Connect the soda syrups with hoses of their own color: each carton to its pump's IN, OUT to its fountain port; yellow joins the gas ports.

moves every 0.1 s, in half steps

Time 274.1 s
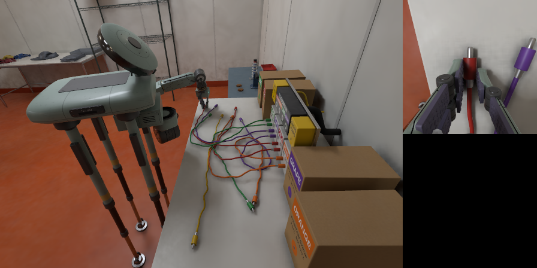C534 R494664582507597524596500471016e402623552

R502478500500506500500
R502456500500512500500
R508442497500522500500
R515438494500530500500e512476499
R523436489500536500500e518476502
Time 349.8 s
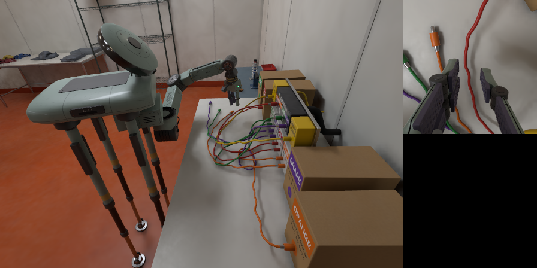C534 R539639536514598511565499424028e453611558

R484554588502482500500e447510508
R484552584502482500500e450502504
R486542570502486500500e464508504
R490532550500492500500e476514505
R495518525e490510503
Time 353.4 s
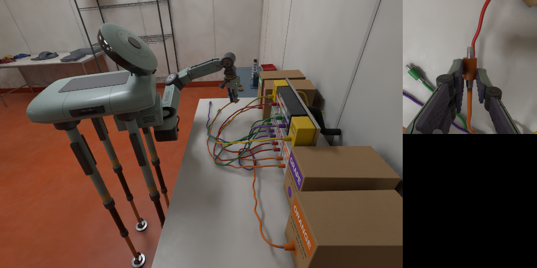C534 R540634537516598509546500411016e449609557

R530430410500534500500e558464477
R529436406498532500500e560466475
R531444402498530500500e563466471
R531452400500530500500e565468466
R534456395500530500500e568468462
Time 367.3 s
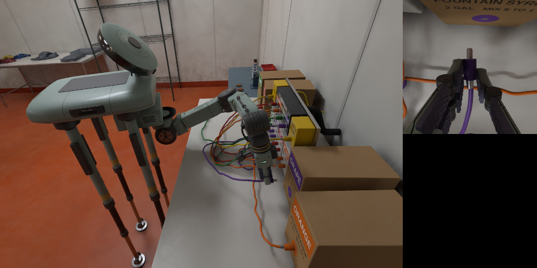C534 R548645382522597499493501400017e525605470

R543550469498504498500e511530475
R539526487498502498500e507518489
R522512497
hold
hold
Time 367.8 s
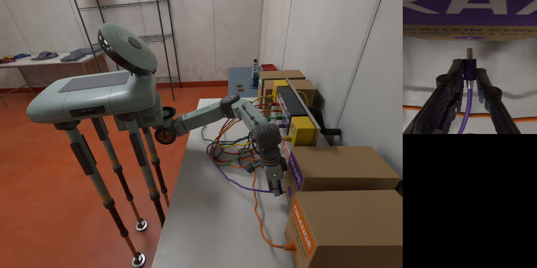C534 R555652377523597498491500400017e527609466

hold
R510498501
R518498500
R524500499
R524502497500500498500
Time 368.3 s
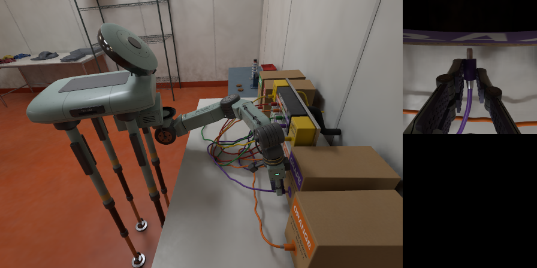C534 R558652377523597498491500400017e527610466

R518500498
hold
hold
R516502502499500494500
R524502501499500490500
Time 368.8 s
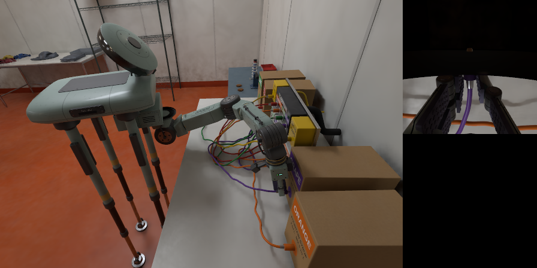C534 R560652377523597498491500400017e527610465

R527502503498500486500
R527502503
hold
R526500501498498496500
R527500503498498498500
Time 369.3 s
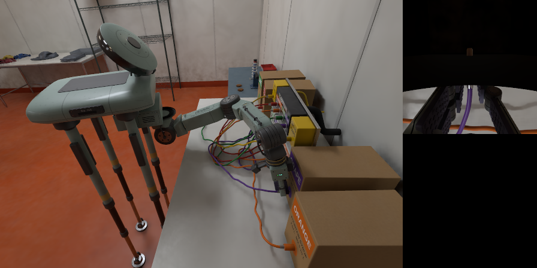C534 R561652377525597498490500401016e527611465

R527500503
R530500503
R535502504499496488500
R537502504
R535502504
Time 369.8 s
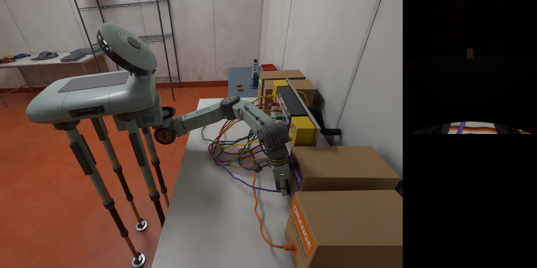C534 R562652377525597498491500400017e527611465

hold
R527502505
R514502502500500498500e498494502
R502500502500500502500
R498500500500500502500
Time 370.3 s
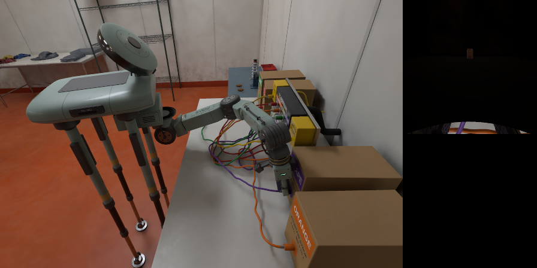C534 R563652377524597498491500400016e527610464

R496502500500500502500
hold
hold
R498500500500500504511
R500500500
hold
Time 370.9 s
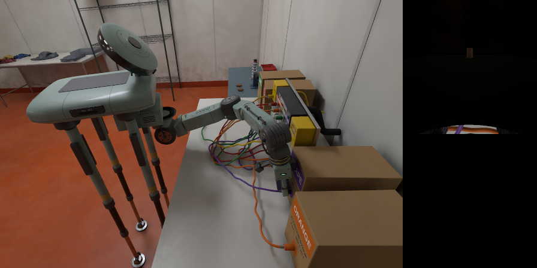C534 R563652377523597498490500400023e527610464

R500498502500498500500
R487480506500498498500
R473458511500496498500
R465434526500490498500e484460520
R465418542500484500500e479450529
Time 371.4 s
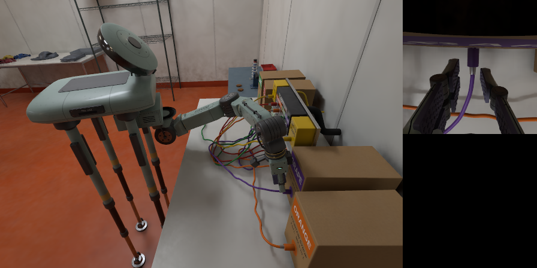C534 R558644379524597498494500400028e525606466

R468410556500480500500e478448533
R475410563500480500500e476452539
R478410569500478500500e475452541
R478414573502478502500e473456543
R475428581502480502500e474464553
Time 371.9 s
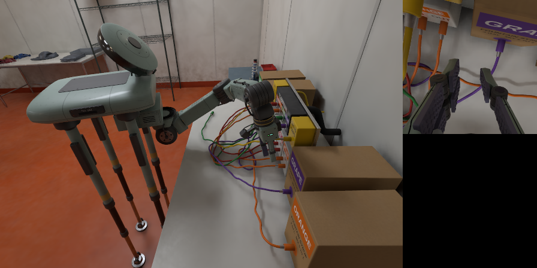C534 R551621395525597502512499401028e519594477

R473444594500480500500e474472569
R471474602500480500500e475486583
R468498608502478502500e475496596
R468516608502478502500e475506599
R468524606500480502500e473514598
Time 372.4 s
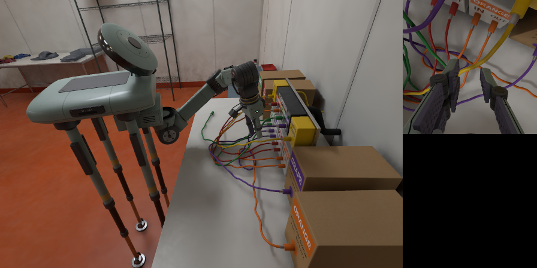C534 R544615421524597507530499405028e512590499

R468528610500480502500e467520600
R468528608502480502500
R468528608502478502500
R468528608500478502500
R468528610500478502500
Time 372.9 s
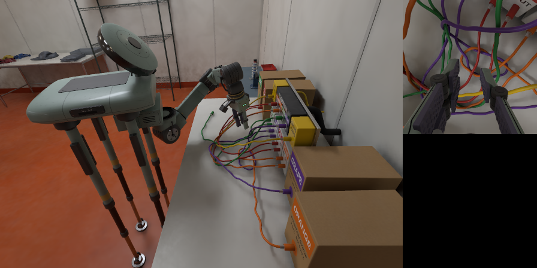C534 R535622449522597511547499412028e503597524

R468526608500480502500e437526584
R468528608502480502500e409508585
R468528608500480502500e398506578
R468526608500478502500e387502569
R468526606500478502500e396516562
